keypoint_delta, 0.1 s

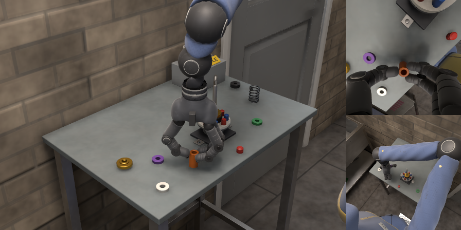R 47 651 921, 0 100 1, 99 0 -15, 14, tips 0 -21 158, 15 16 160, -15 15 160. Camera 686, 0 50 87, 100 1 0

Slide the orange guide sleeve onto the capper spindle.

R502469509514500499486500503t500503500i500497499m500498499
